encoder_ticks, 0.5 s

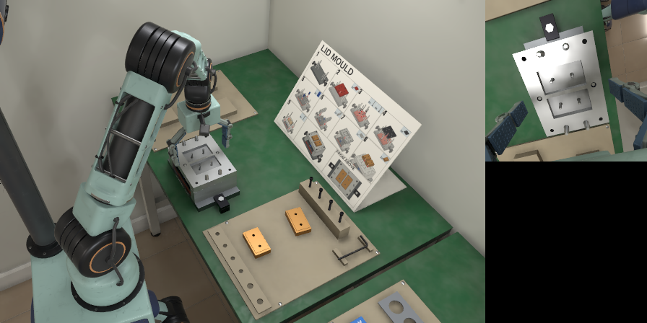R joints -22 30 33 111 -21 45 -33, 325 341 97, -1 1 -100, -99 -16 1, 138. Torso joints 335. Base. Camera 115 -566 1059, 23 64 -73, 94 -33 1
1799,2389,2423,3316,1804,2558,1678,138,335,0,0,2048

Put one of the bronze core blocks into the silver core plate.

1817,2354,2444,3301,1833,2605,1655,138,335,0,0,2048
